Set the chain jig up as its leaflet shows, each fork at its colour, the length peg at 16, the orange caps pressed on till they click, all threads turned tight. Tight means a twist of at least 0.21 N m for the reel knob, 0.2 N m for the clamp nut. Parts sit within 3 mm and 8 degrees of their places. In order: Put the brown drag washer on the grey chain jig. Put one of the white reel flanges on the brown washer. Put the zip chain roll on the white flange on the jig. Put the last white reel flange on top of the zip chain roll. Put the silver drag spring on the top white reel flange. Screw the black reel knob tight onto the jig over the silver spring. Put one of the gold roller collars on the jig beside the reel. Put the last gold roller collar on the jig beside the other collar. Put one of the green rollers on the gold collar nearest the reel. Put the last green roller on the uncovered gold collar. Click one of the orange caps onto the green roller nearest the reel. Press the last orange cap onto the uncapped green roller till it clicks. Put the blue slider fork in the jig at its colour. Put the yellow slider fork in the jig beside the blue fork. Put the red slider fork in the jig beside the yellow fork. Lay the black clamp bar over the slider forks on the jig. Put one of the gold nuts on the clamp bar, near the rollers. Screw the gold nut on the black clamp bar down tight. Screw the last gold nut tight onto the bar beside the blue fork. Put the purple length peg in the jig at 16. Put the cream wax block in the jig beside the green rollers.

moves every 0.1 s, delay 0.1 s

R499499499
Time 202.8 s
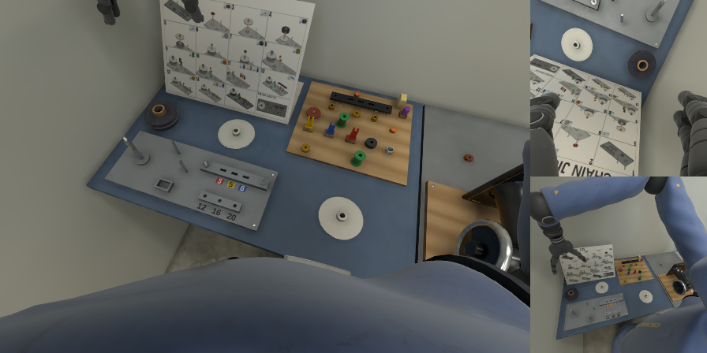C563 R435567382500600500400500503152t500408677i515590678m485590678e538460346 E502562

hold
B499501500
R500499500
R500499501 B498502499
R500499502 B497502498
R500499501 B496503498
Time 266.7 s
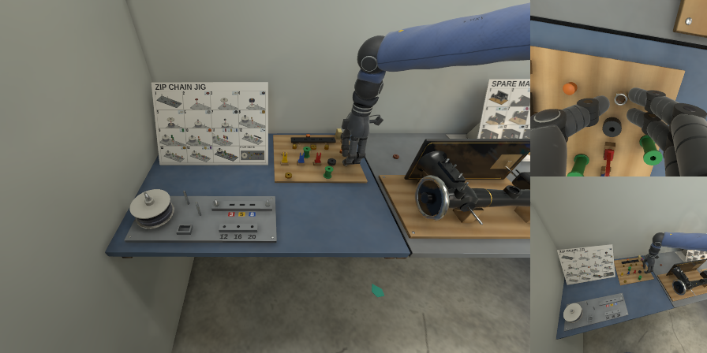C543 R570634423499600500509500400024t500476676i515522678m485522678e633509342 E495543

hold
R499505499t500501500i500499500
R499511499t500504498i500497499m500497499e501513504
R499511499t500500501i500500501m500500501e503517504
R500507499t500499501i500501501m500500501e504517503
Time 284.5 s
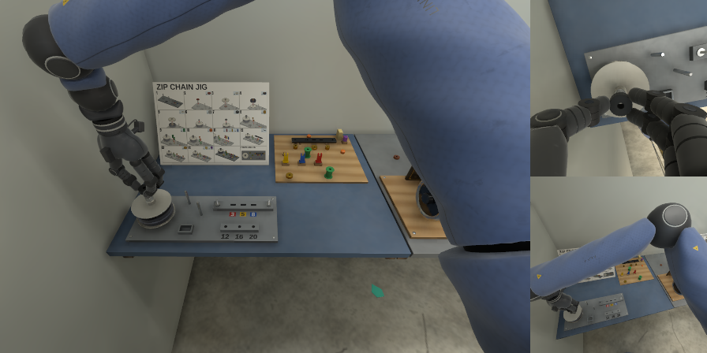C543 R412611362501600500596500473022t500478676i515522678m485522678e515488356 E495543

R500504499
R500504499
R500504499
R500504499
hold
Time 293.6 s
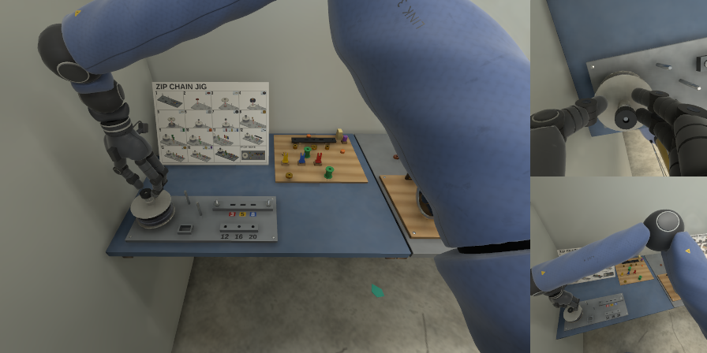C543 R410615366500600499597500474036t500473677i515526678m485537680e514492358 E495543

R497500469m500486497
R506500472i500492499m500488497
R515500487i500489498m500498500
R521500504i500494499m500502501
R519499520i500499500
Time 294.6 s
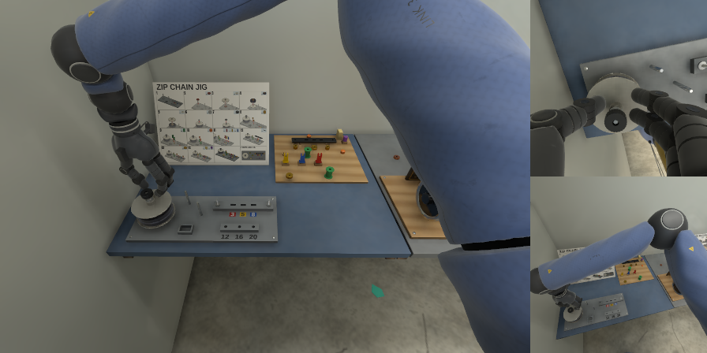C543 R414616368500600499597500474031t500472677i515526678m485526678e518492359 E495543

R480498478
R485499467m500491498
R496499467m500485497
R505499469m500487497
R515499485i500490498m500496499
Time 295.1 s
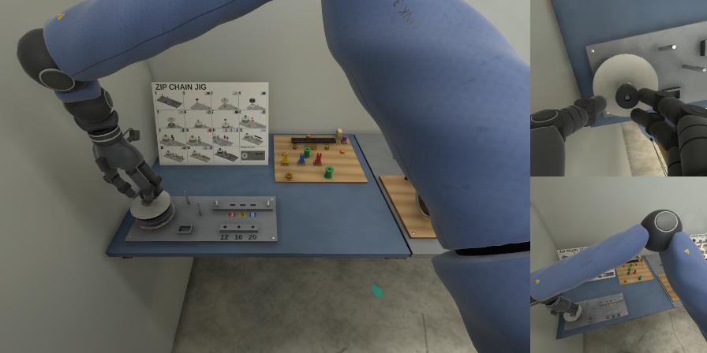C543 R409615357500600500597500475035t500472677i515533679m485526678e512492357 E495543

R521499504i500495499m500501500
R519500521i500499500m500503501
R512500529e511500503
R503500532
R493499526t500510498
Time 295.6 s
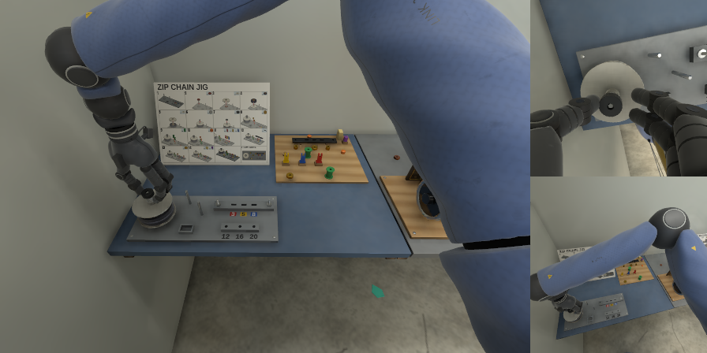C543 R416616364499600500597500475038t500466678i515526678m485526678e519492360 E495543

R483499508
R478498492t500501500
R480498477t500499500
R485498468m500492498
R496499468m500486497
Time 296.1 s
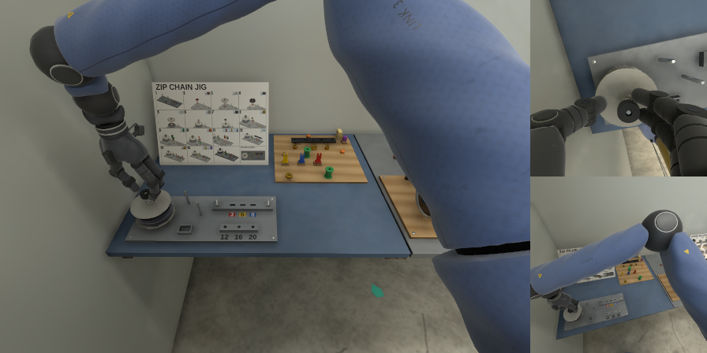C543 R408615363500600500597500474037t500473677i515527678m485537680e512493358 E495543

R505499468m500486497
R514499485i500491498m500496499
R521499504m500501501
R519500520i500499500m500503501
R512500528
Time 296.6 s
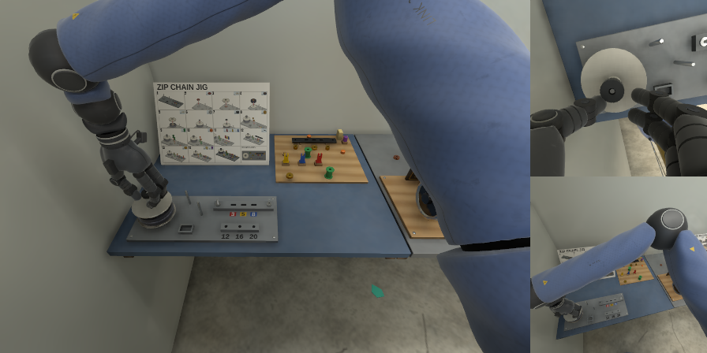C543 R414615357499600500597501474033t500470677i515526678m485525678e517492359 E495543

R503500532
R493499526t500510498
R482498509e481501495
R477498492t500501500
R480499477
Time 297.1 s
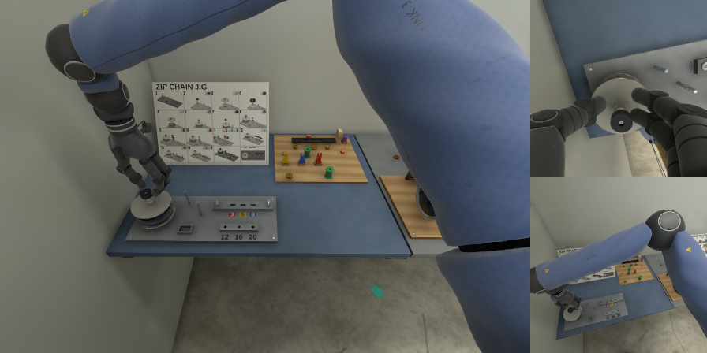C543 R411615367500600499597500474033t500473676i515526678m485531679e516493359 E495543

R486499470m500492498
R500500482m500485497
R510501492m500485497
R509500499i500495499m500490498
R504500501i500497499m500499500
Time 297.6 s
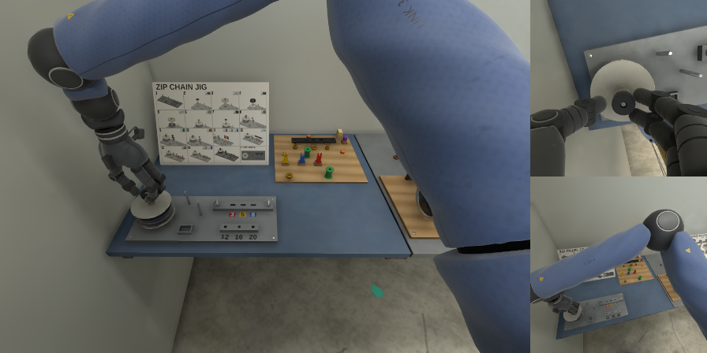C543 R411616361500600500597500474031t500473677i515528679m485524677e514492358 E495543

R500500500m500503501
R500499500i500500499m500504501
Ri500501500
Ri500501500
hold
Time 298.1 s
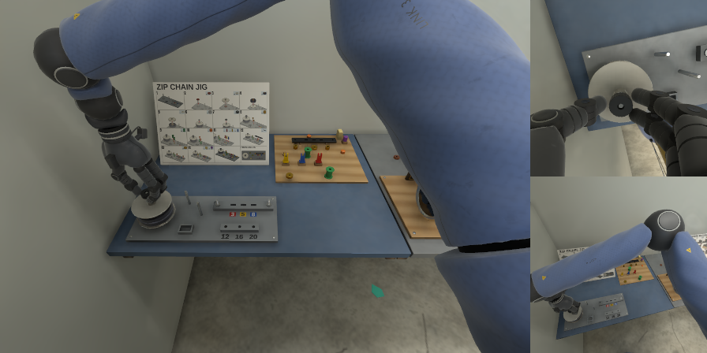C543 R412616361500600500597500474031t500473677i515527678m485526678e515493359 E495543

R500498499
hold
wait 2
R500499499500502500500t500505500i500496500m500495500
R500500499500504500500
R499500499500505500500t500505500i500496501m500495500
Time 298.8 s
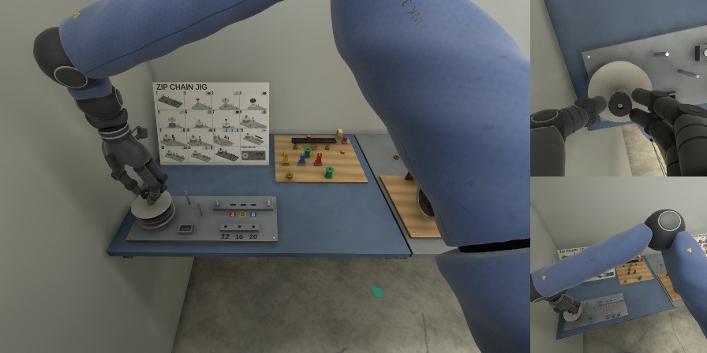C543 R412616361500600500596500473030t500474677i515526678m485525678e516493359 E495543

R499499499500507500500t500500499i500496501m500499500
R500499499500516500500t500499500i500495500
R500499500500525500500t500505498i500497498m500495498
R500500500500530500500t500514496i500493497m500490497
R499500499500531500500t500521492i500488495m500484494e501511505
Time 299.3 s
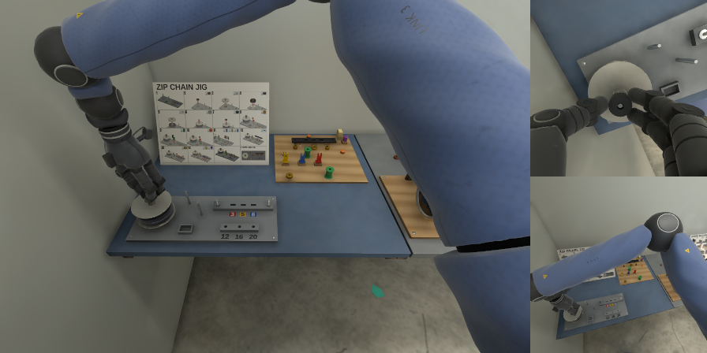C543 R412616362500600500587500451024t500476677i515521678m485523678e516496361 E495543

R500499498500532500500t500520492i500487495m500483494e498499499
R500499498500532500500e497495497
R500498498500532500500m500482494
R499499498500531500500
R500499499500496500500
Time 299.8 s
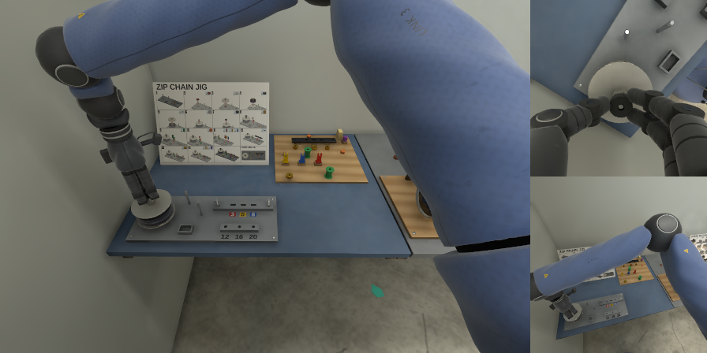C543 R412616362499600500548500412020t500479676i515520677m485522678e517497361 E495543

R500499499
hold
hold
hold
Rt500515494i500489496m500488495
R500498500t500506498i500496499m500495499
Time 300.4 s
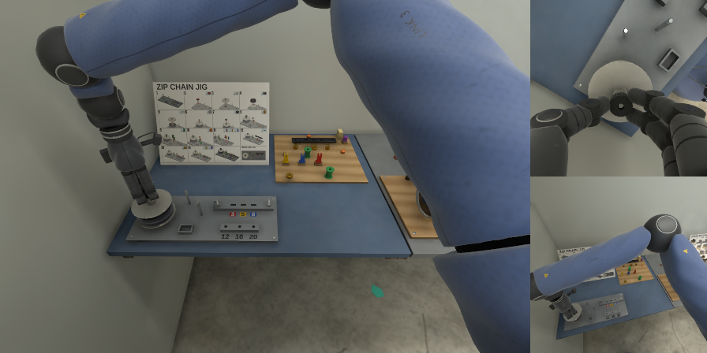C543 R412616362499600499551500414020t500479676i515521677m485521678e517497361 E495543

R500497500500500501500t500499500i500501500m500501500
R501495500t500498500i500502500m500501500
R502485500t500497500i500503500m500502500
R504473502t500496500i500503500m500503500
R518468510500498500500t500496500i500503500m500503499e519479495
R533472518500496499500t500497500
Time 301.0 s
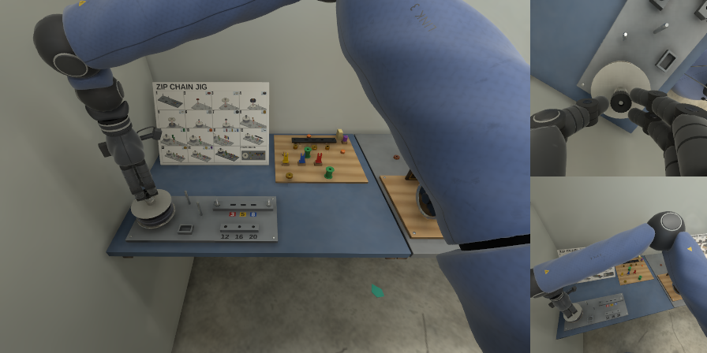C543 R413610363498600500551501414027t500475676i515525678m485525679e520494361 E495543

R544480526500495500500t500498500i500502500
R549490528500494500500
R550497530500494500500
R549500529500494499500e542497502
R548502528500495499500e539498501
